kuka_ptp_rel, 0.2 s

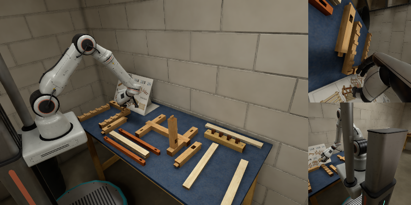R joints -3 43 107 -92 -67 -17, 601 234 108, 55 53 -64, -78 60 -18, 48, tips 21 32 176, 34 101 178, 9 101 178, -14 57 94, -30 55 85. Torso joints 588. Base. Camera 96 -1011 804, 45 76 -47, 83 -55 -10

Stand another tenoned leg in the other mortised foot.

PTP_REL {A1 -3.22, A2 2.07, A3 -6.11, A4 -5.97, A5 -3.88, A6 6.64}
